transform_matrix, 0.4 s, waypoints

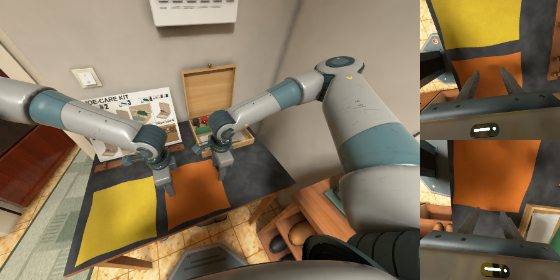R 442 -113 73, 3 0 -100, 99 13 3, 60. L 416 85 73, 3 0 -100, 99 13 3, 62. Head -11 46. Camera 134 -16 595, 68 -14 -72, -20 -98 0
right matrix: -0.126 0.991 0.035 0.442 0.992 0.127 -0.003 -0.113 -0.007 0.034 -0.999 0.073; gripper: 0.060
left matrix: -0.133 0.991 0.031 0.416 0.991 0.133 -0.001 0.085 -0.005 0.031 -1.000 0.073; gripper: 0.062
head: -0.201 0.799

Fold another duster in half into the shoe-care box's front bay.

right matrix: -0.127 0.992 -0.002 0.431 0.992 0.127 0.001 -0.099 0.002 -0.001 -1.000 0.031; gripper: 0.062
left matrix: -0.132 0.991 0.002 0.405 0.991 0.132 -0.003 0.099 -0.004 0.002 -1.000 0.030
head: -0.202 0.799
